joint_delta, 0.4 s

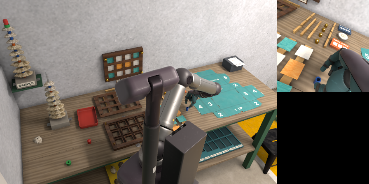R joints 72 48 -21 79 62 70 -91, 243 -503 58, 10 29 -95, 94 -35 0, 17, tips 15 25 125, 15 69 125, 6 44 74, -9 40 66, -21 39 60. Torso joints 621. Base. Camera -425 540 1152, 57 -52 -64, -67 -74 1

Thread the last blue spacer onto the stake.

R507529512502513478475493t500504500i500497499m500500500r500500500l500500500
